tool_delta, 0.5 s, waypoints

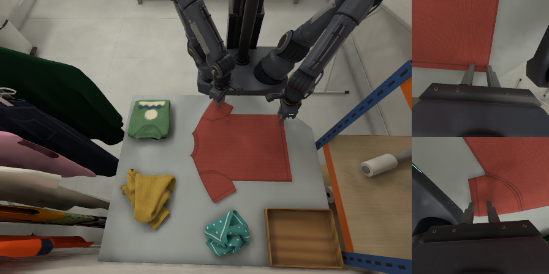R 51 792 546, 0 100 0, -55 0 -83, 28. L 311 794 469, 0 100 0, 2 0 100, 28. Base. Camera 817, -2 91 42, 100 2 0

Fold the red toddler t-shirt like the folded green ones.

R501499506499501500500 L500501506500500500500
